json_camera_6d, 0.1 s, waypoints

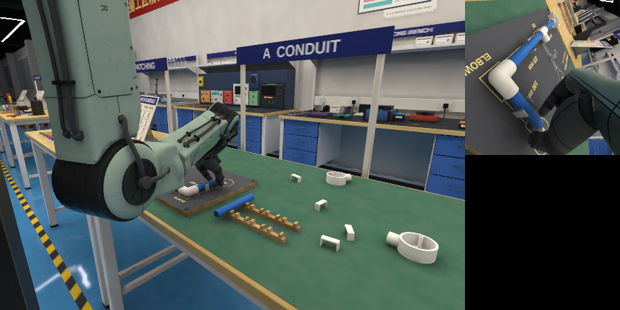R -60 77 828, 29 78 56, -70 -22 68, 19, tips 20 30 148, 20 82 150, 8 53 79, -13 50 72. Camera 337, -1 -96 -27
{"arm": {"position": [-0.060, 0.077, 0.828], "rotation": [-0.649, 0.590, -0.480, -0.702, -0.222, 0.676], "gripper": 0.019, "thumb": [0.020, 0.030, 0.148], "index": [0.020, 0.082, 0.150], "middle": [0.008, 0.053, 0.079], "ring": [-0.013, 0.050, 0.072]}}

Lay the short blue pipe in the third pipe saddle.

{"arm": {"position": [-0.055, 0.051, 0.817], "rotation": [-0.649, 0.591, -0.479, -0.702, -0.222, 0.676], "gripper": 0.020, "thumb": [0.020, 0.029, 0.148], "index": [0.020, 0.083, 0.150], "middle": [0.008, 0.052, 0.088], "ring": [-0.013, 0.049, 0.078]}}
